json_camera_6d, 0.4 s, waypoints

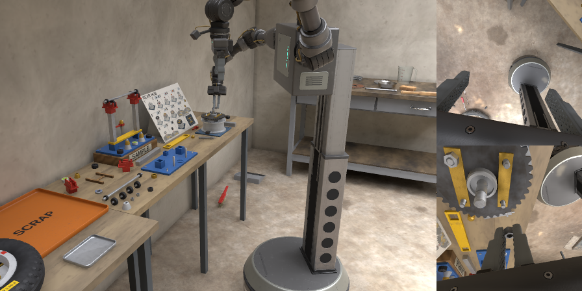R -12 -237 2379, -5 100 -8, 99 4 -11, 12. L 4 -248 1359, 0 94 35, -9 -35 93, 110. Base. Camera 785, 0 -94 -35
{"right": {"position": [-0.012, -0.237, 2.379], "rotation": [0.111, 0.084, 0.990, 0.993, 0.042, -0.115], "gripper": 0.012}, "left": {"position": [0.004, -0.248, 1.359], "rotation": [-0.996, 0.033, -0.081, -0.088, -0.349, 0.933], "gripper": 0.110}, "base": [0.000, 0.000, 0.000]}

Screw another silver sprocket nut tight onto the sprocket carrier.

{"right": {"position": [-0.014, -0.225, 2.394], "rotation": [0.111, 0.084, 0.990, 0.993, 0.041, -0.115], "gripper": 0.000}, "left": {"position": [0.004, -0.248, 1.359], "rotation": [-0.996, 0.034, -0.081, -0.088, -0.349, 0.933], "gripper": 0.110}, "base": [0.000, 0.000, 0.000]}
